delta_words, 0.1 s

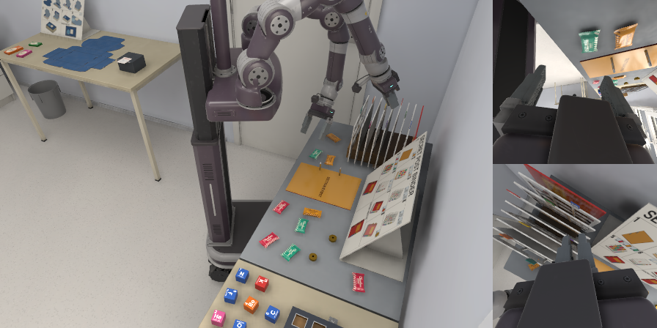R 483 718 1111, 49 87 5, 23 -7 -97, 14. L 235 931 1229, -39 77 -51, 60 -21 -78, 94. Base. Camera 1016, -3 66 75, 100 5 0

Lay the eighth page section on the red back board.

R right 10 up 3 away 21 tipaway 1 ccw 18 tipright 5 L right 0 B500500500
